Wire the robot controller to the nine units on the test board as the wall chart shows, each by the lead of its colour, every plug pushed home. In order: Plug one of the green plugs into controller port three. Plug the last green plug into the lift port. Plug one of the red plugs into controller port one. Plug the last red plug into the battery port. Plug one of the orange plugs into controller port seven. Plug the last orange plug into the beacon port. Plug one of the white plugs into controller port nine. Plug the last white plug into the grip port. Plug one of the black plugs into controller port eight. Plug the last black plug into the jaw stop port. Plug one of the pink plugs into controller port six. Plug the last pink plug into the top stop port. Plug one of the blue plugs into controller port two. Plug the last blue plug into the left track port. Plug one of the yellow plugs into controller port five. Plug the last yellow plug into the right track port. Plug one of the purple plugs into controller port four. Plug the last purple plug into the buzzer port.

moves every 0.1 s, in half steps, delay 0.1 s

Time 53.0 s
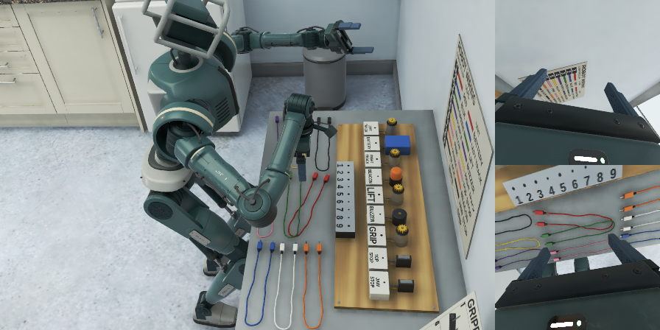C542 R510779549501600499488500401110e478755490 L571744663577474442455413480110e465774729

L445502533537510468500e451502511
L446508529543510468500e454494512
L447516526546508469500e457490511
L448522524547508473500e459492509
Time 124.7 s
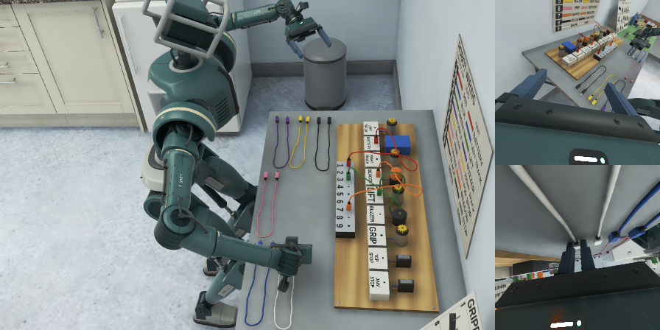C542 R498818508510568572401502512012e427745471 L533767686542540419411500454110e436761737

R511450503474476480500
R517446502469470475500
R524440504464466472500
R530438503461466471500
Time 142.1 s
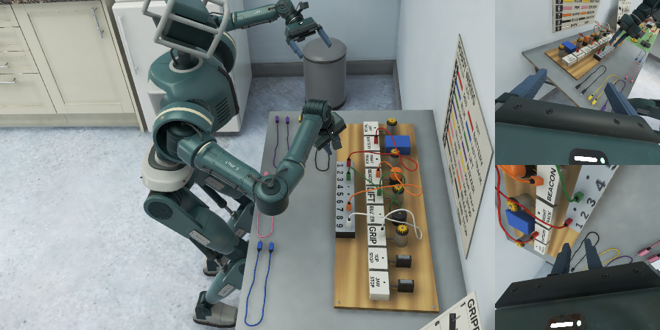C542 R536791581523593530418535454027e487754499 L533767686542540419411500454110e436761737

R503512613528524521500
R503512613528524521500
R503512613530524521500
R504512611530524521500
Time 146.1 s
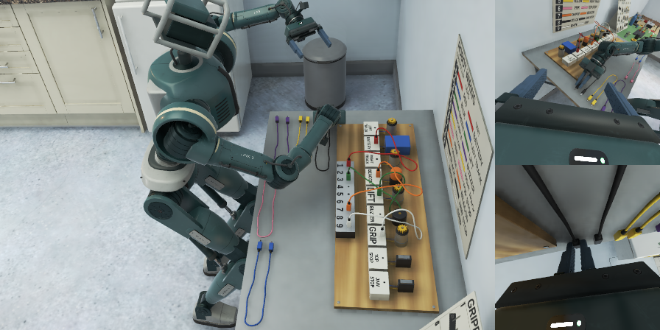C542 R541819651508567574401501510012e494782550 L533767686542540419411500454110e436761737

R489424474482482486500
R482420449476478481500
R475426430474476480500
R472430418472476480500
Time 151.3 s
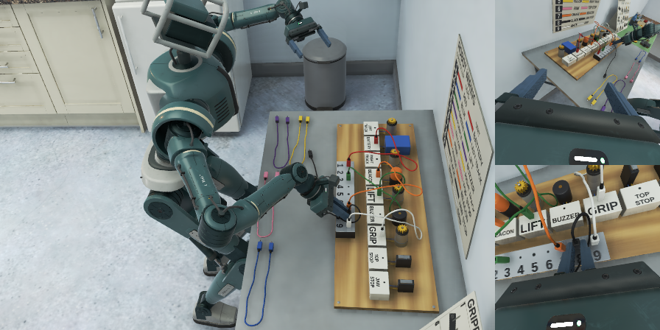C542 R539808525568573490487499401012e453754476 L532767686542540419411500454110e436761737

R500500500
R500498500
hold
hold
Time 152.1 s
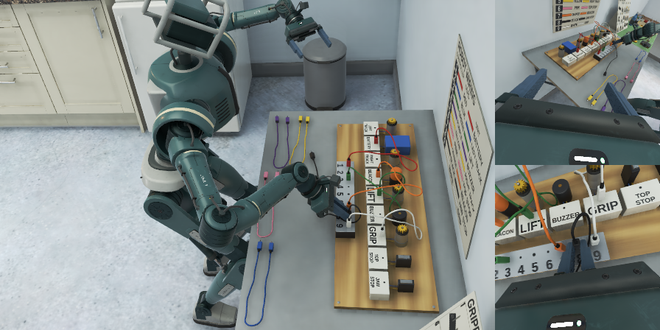C542 R539808525566574491487500401012e453753476 L533767686542540419411500454110e436761737

hold
hold
hold
R500496500
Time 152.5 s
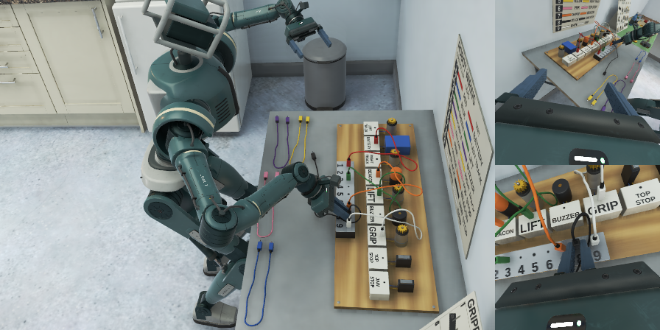C542 R539808525566574491487500401012e453753476 L533767686542540419411500454110e436761737

hold
hold
hold
hold
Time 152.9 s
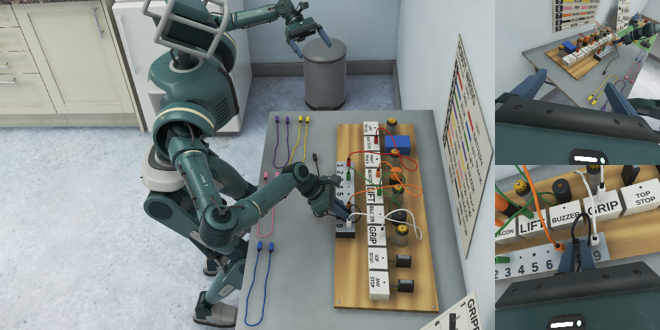C542 R539808525566574491487500401012e453753476 L533767686542540419411500454110e436761737

R500496500499500498515
R500496500499500498511
R500498500
hold
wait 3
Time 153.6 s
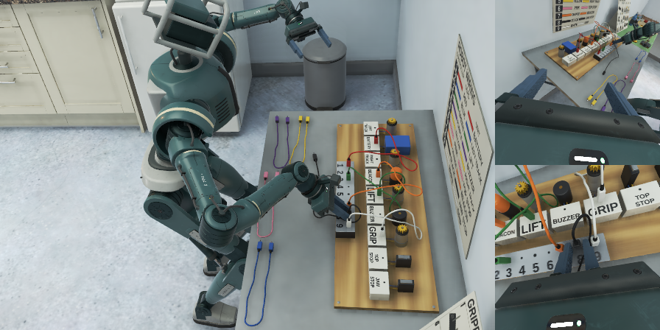C542 R539808525567574491487500401023e453753476 L533767686542540419411500454110e436761737

hold
R496496501
R490484501
R482470503
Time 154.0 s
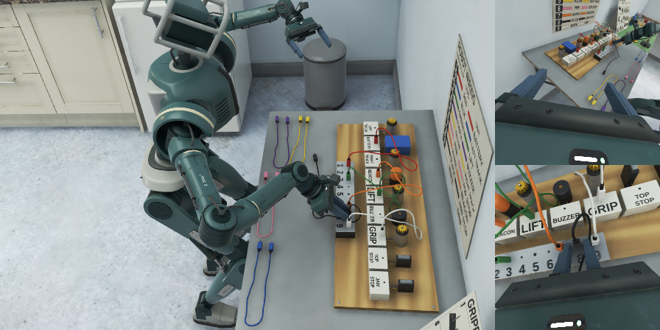C542 R538807525567574491487500401023e453753476 L533767686542540419411500454110e436761737

R474458503501502502500
R470450504503504505504
R470446504514510513500
R469446508523518523500
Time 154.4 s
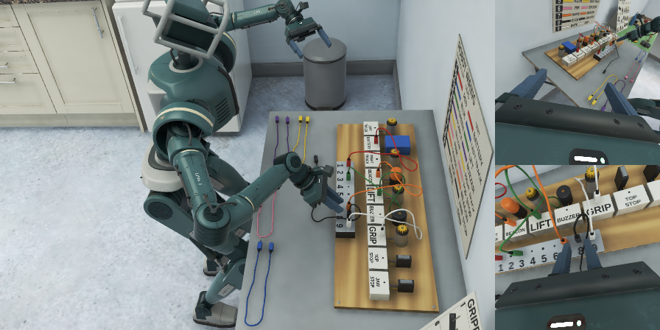C542 R533798526565576491485501401027e450750475 L533767686542540419411500454110e436761737

R468444519529524530500
R469452539531528533500
R476474566534530536500
R484496587537532538500
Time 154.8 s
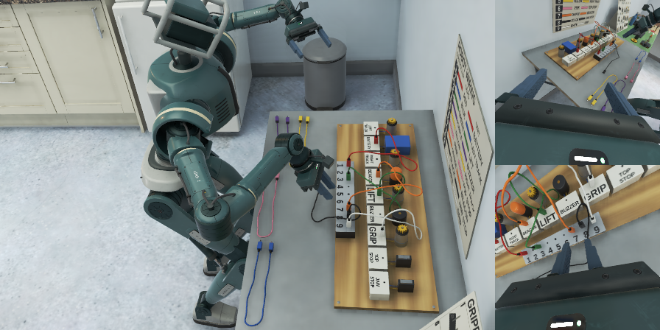C542 R527788531547588498466517407027e452746475 L533767686542540419411500454110e436761737

R490510594537532540500e578504537
R493516593537530538500
R495518592537530538500
R494518595537532538500
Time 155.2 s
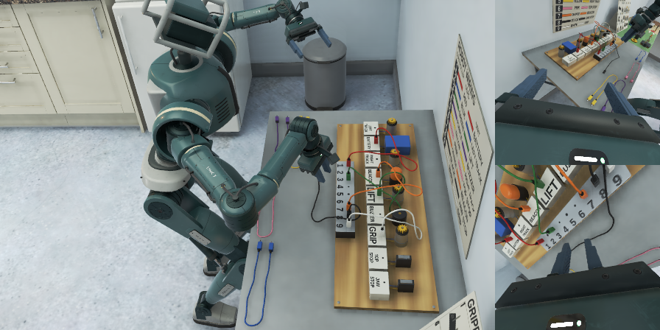C542 R525790550523596516441527424027e467746482 L533767686542540419411500454110e436761737

R493516593536532536500
R493516593536532536500
R495518592536532536500
R495518592539532537500
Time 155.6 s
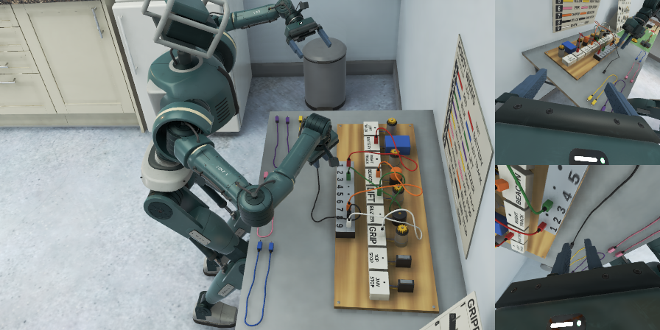C542 R524794570504592538418525448027e477752489 L533767686542540419411500454110e436761737

R495520590538530535500e518538528
R495526584536530534500
R496538565533528533500
R498550540528524528500
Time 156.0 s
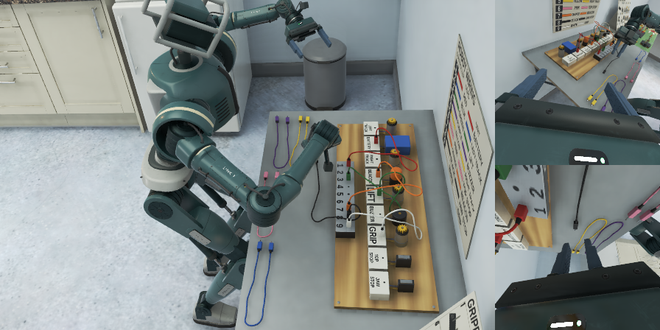C542 R523799588493579561405512473027e482760496 L533767686542540419411500454110e436760737

R498554515522520521500
R498548501517514516500
R500526494510508508500
hold
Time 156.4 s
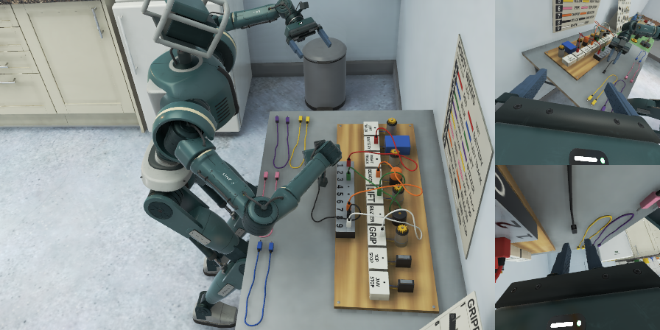C542 R523809591490567573401501486027e478770497 L533767686542540419411500454110e436760737

hold
hold
R500520531498510501503
R499538558498518501500
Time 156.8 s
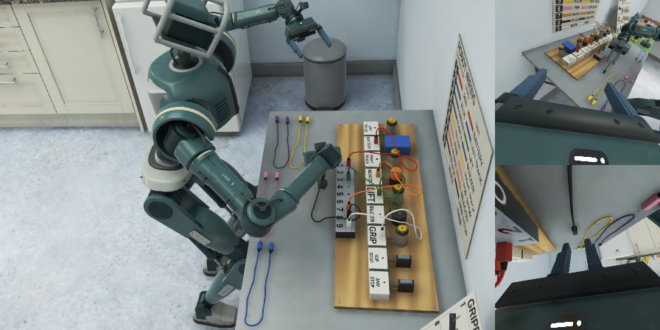C542 R523809591492567574401501488027e477771496 L533767686542540419411500454110e436760737

R497542559498514501496
R499534535
R500528516
R500522508
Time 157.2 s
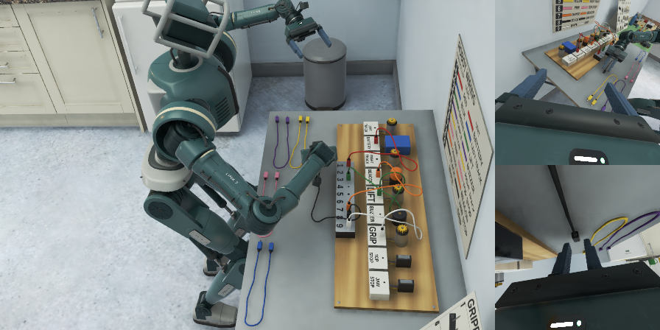C542 R523817601497568574400501495025e479775501 L533767686542540419411500454110e436760737

R501514502
R500508500
R500504500
hold
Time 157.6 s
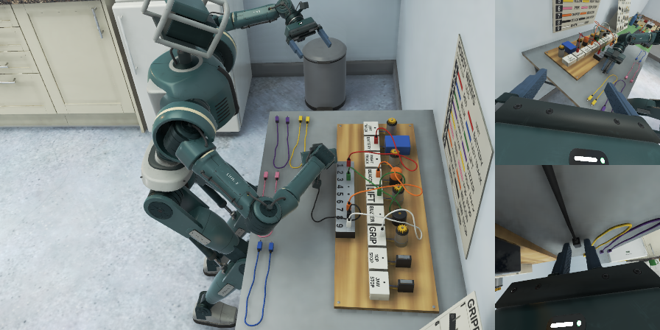C542 R523820601497568574400501496025e479777503 L533767686542540419411500454110e436760737

hold
R500500500500500500475
hold
hold
hold
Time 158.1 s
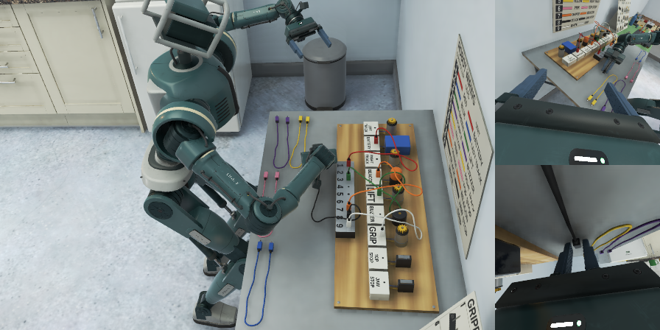C542 R523820601497568574400501496016e479777503 L533767686542540419411500454110e436760737

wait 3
R500504500
R500508500
hold
hold
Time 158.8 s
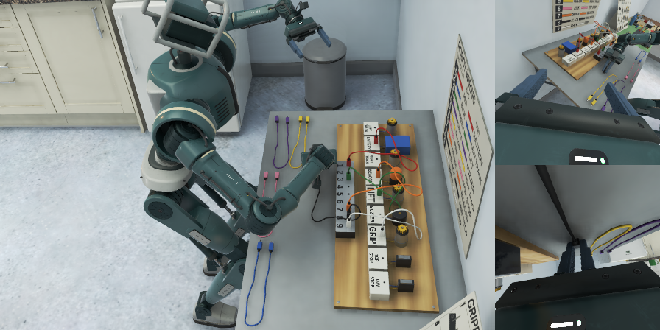C542 R523820601497567574400501496012e479777503 L533767686542540419411500454110e436760737

R500488500498498499500
R501464498493496498500
R504436491488494493500
R509422479481492491500
R514420457476490488500
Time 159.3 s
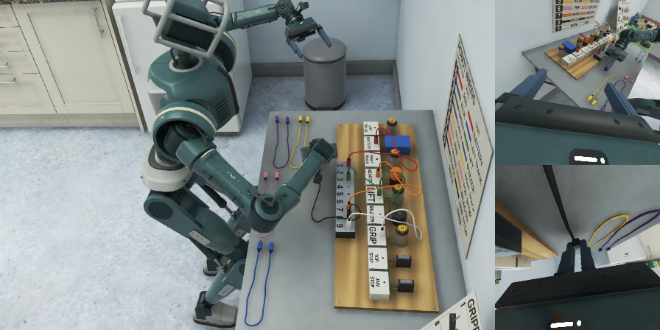C542 R523813601497571571400503493012e481773502 L533767686542540419411500454110e436760737

R518424435474488488500
R518428421474486488500
R518432419474486486500
R519434416474486486500
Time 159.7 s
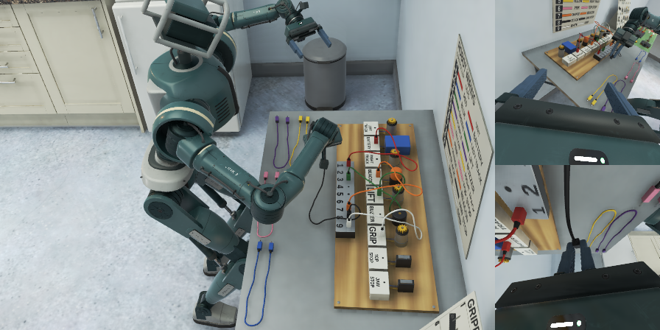C542 R526797589499582557402510484012e484760498 L533767686542540419411500454110e436760737

R521436414474486486500
R524444409474488486500
R523454407474488486500
R524470403474488486500e479460476
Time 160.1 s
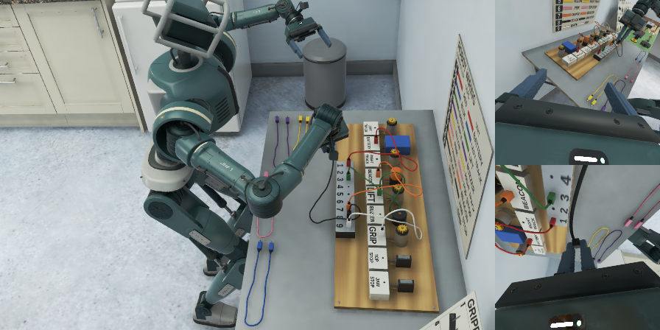C542 R531784571503591541405516473012e482749493 L533767686542540419411500454110e436760737

R527482398472486487500
R528494393472488487500
R528500393474488486500
R527502391474488486500
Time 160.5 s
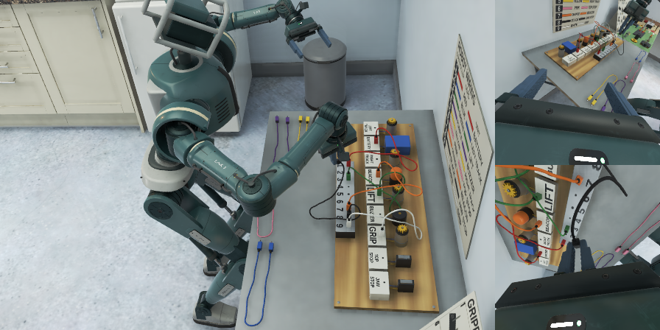C542 R535780550509597523410518461012e477742488 L533767686542540419411500454110e436761737

R525502392474488486500
R526502394473488484500
R526502394473488484500
R528500393471488485500
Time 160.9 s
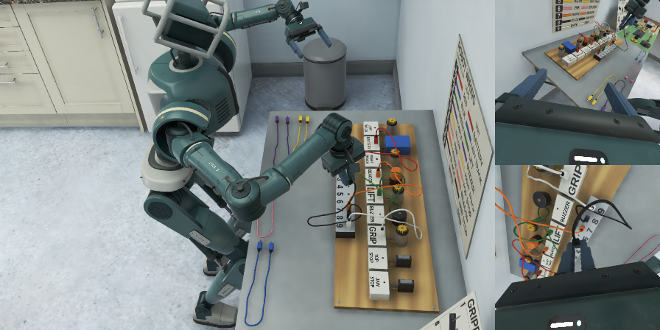C542 R541780527518598506415518450012e471741484 L533767686542540419411500454110e436761737

R528500395474488486500
R528502393474486486500
R527502391474488486500
R526502394474488486500
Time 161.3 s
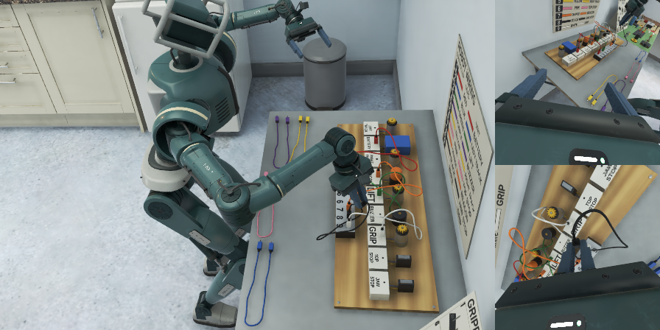C542 R546780505527596489422515439012e465741480 L533767686542540419411500454110e436761737

R526500396473488484500
R525502392473488484500
R526508396473488484500
R522530409474488486500
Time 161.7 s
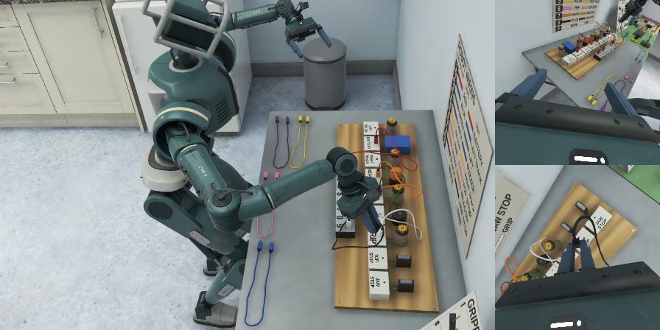C542 R551780483538589474430510430012e459742477 L533767686542540419411500454110e436761737

R516554426474488486500
R509568454478490487500e477514492
R501568481482492488500
R499558496485494491500
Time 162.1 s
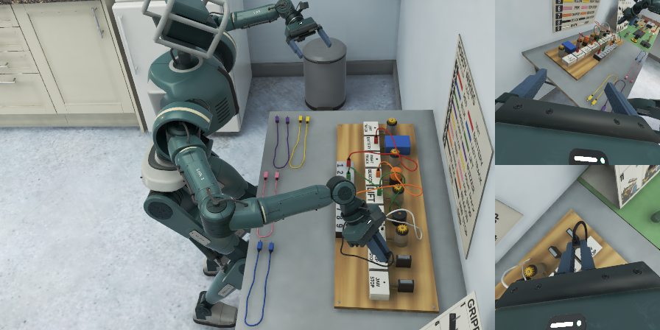C542 R554790467548579463436502423012e455744476 L533767686542540419411500454110e436761737

R498550499490496494500
R498538499495498497500
R498530499
R498516501
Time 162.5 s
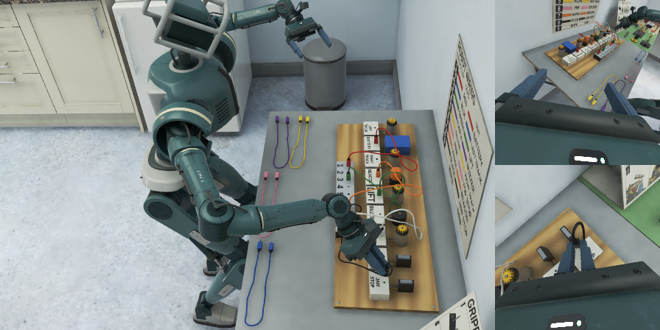C542 R554800466553574458439499421012e453747475 L533767686542540419411500454110e436761737

hold
R500500500
hold
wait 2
R500508500
